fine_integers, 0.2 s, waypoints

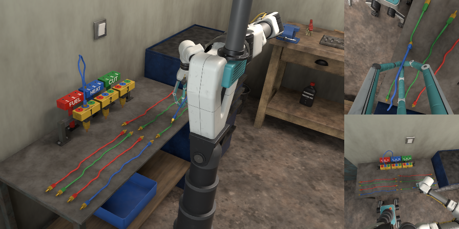R 314 -449 81, 0 0 -100, 99 -15 0, 0, tips 0 -3 201, 3 4 201, -5 3 201. Base. Camera -290 876 929, 38 -76 -53, -87 -49 8
31440,-44875,8075,-23847,-20436,-65,0,0,-288,20063,345,416,20135,-523,328,20072,0,0,0

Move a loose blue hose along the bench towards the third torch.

31995,-46566,11584,-23656,-20635,-73,1675,0,1233,19459,-1534,-850,19264,1229,-705,19292,-4,-6,-1
